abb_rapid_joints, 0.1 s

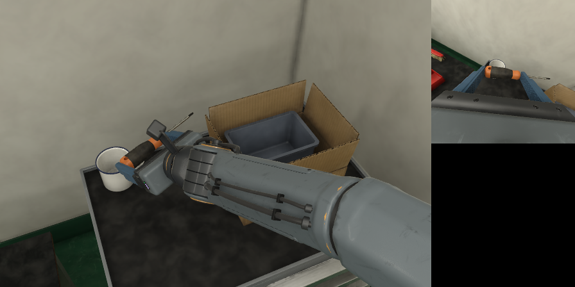R joints -61 29 95 -52 -1 44, 435 733 210, 40 74 -55, 91 -41 11, 101. Torso joints 689. Camera -37 366 858, 62 27 -73, 38 -92 -2
MoveAbsJ [-60.7,28.7,95.0,-52.2,-1.0,44.2], vmax, fine, tool0;
g_MoveTo 100.8;
Set_torso [689.3];

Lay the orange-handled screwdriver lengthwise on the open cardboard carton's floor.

MoveAbsJ [-59.3,23.9,96.5,-30.0,5.2,23.9], vmax, fine, tool0;
g_MoveTo 91.9;
